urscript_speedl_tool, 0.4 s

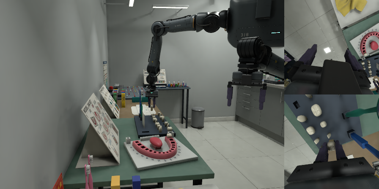R 72 351 1421, 0 100 1, -99 0 14, 26. L 385 168 695, 0 100 0, -86 0 51, 94. Base. Camera 467, 0 18 98, 100 1 0

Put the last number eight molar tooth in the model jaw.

speedl(in_tool([0.137, -0.015, -0.009, 0.02, 0.00, 0.72]), a=5) # right
rq_move(254) # right
speedl(in_tool([0.000, 0.000, 0.000, 0.00, 0.00, 0.00]), a=5) # left
rq_move(0) # left
set_base([0.000, 0.000, 0.000])
